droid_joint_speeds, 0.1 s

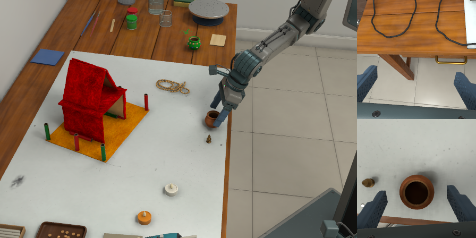R joints -29 25 120 3 -74 -130, 326 -391 811, 32 -23 -92, -58 -81 1, 85. L joints 21 10 89 30 -73 132, 705 250 952, 60 -33 -73, -67 -71 -23, 110. Torso joints 865. Camera 1249 515 1812, -50 -60 -62, -78 62 4

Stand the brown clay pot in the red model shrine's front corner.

[0.03, -0.06, -0.15, -0.04, 0.12, -0.05, 0.23, 0.00, 0.00, 0.00, 0.00, 0.00, 0.00, 0.00, 0.000]
